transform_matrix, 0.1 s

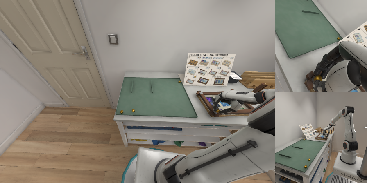R 448 -326 82, -2 0 -100, 81 59 -1, 12, tips 22 48 176, 34 80 179, 9 83 178, -14 61 79, -31 60 72. Base. Camera 21 167 609, 70 10 -71, 15 -99 0
matrix: -0.591 0.806 -0.020 0.448 0.807 0.591 0.004 -0.326 0.015 -0.014 -1.000 0.082; gripper: 0.012; thumb: 0.022 0.048 0.176; index: 0.034 0.080 0.179; middle: 0.009 0.083 0.178; ring: -0.014 0.061 0.079; little: -0.031 0.060 0.072
base: 0.000 0.000 0.000

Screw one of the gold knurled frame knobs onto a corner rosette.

matrix: -0.591 0.807 -0.017 0.447 0.807 0.591 0.005 -0.326 0.014 -0.011 -1.000 0.082; gripper: 0.000; thumb: 0.023 0.061 0.173; index: 0.032 0.072 0.176; middle: 0.009 0.077 0.176; ring: -0.015 0.061 0.079; little: -0.031 0.059 0.072
